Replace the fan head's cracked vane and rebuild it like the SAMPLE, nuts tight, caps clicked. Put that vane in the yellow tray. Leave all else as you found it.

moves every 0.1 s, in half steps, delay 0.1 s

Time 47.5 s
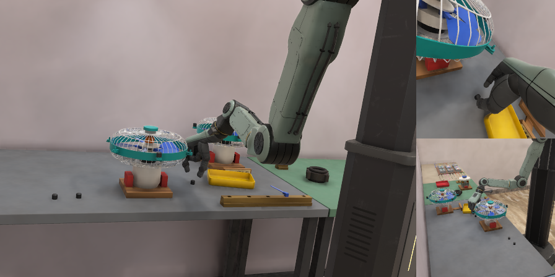C511 R497600626497600503421496561021t519527648i520582649m508552585r486548578e548553526

R458426524499464498500m500500503
R450434526499462498500m499501502
R445438524499462498500m499501502
R440444518497464499500r500500501
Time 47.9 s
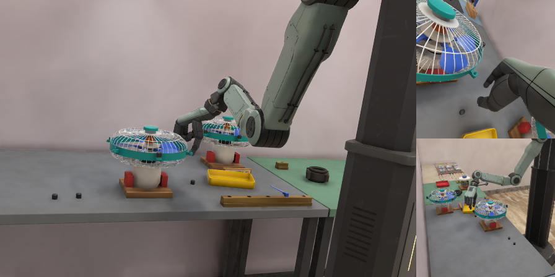C511 R487585632498600502407497536017t520531649i520582650m508552588r486548579e543545541

R435450513497464499500
R433454508499462498500m500500501
R430456502500464500500
R426460493500464500500
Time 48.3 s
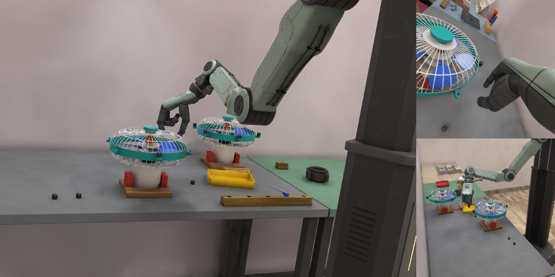C511 R473574634499600501400499508017t520531649i520582650m508552589r486548580e534534555

R423464484500464500500
R423468475500466500500
R430478469499470498500
R449492473500480500500
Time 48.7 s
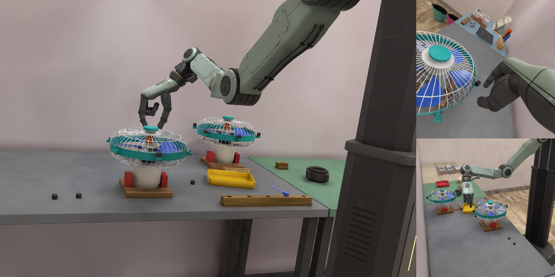C511 R456567630500600500402500481017t520531649i520582650m508552589r486548580e523522563

R471502481500488500500
R489506490500494500500
R496502497
hold
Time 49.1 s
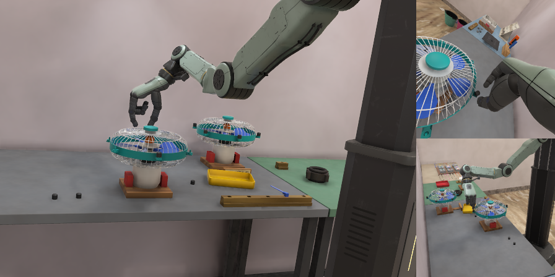C511 R450567626500600501404501473017t520531649i520582650m508552589r486548580e518519564

hold
R501516497498502501500
R501532493498504501500t500501500
R501538493500504500500t500505500i500497500
R501532493500504500500
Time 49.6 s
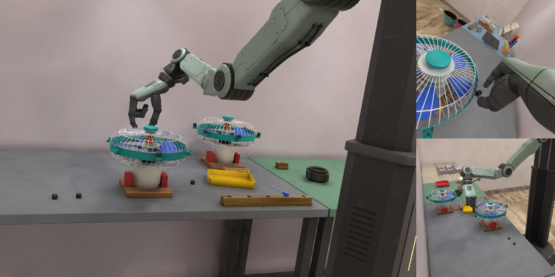C511 R450570626500600500403500474016t520531649i520582650m508552589r486548580e519520563

R500518496i500496500
Rt499504500i500496500
R500500500i500496500
Rt500504500i501496500
